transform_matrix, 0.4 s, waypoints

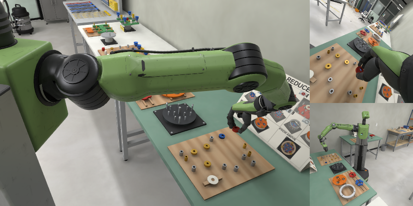R 397 -578 1004, 1 1 -100, 70 72 1, 21, tips 15 28 124, 23 64 125, 6 64 125, -10 43 56. Base. Camera -331 -406 1570, 81 16 -56, 21 -98 2
matrix: -0.719 0.695 0.005 0.397 0.695 0.719 0.009 -0.578 0.003 0.010 -1.000 1.004; gripper: 0.021; thumb: 0.015 0.028 0.124; index: 0.023 0.064 0.125; middle: 0.006 0.064 0.125; ring: -0.010 0.043 0.056
base: 0.000 0.000 0.000

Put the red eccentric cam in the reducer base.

matrix: -0.719 0.695 0.004 0.399 0.695 0.719 0.008 -0.576 0.002 0.009 -1.000 1.004; gripper: 0.006; thumb: 0.016 0.040 0.121; index: 0.023 0.060 0.124; middle: 0.006 0.058 0.123
base: 0.000 0.000 0.145
